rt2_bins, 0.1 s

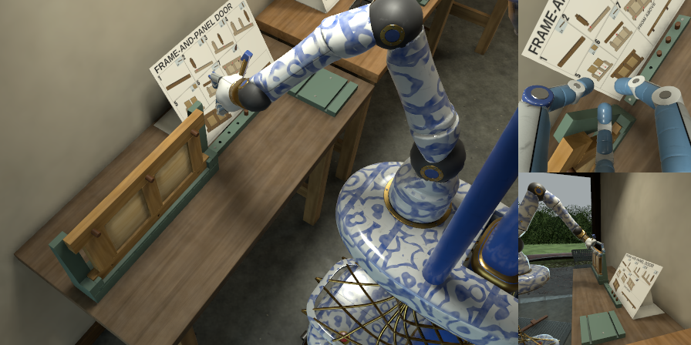R 617 49 276, 68 -31 -67, -72 -10 -69, 28, tips 0 -22 146, 18 11 146, -19 11 147. Base. Camera -23 717 1242, 35 -45 -82, -79 -62 0

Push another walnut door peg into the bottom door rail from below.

0 132 121 125 137 134 118 205 128 128 128 128 128 128 128 128 128 128 128 128
